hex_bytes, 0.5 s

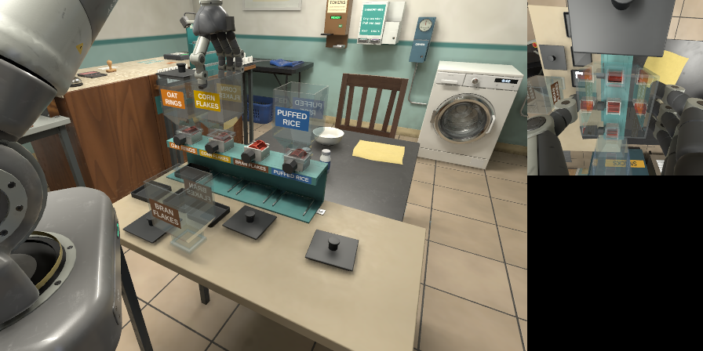R -133 159 871, 0 100 0, 48 0 87, 101, tips 0 -63 176, 30 62 178, 0 62 178, -30 62 178. Base. Camera 512, 0 48 88, 100 0 0

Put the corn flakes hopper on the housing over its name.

806804893800800800700800800800800800800800800800800800800800800800
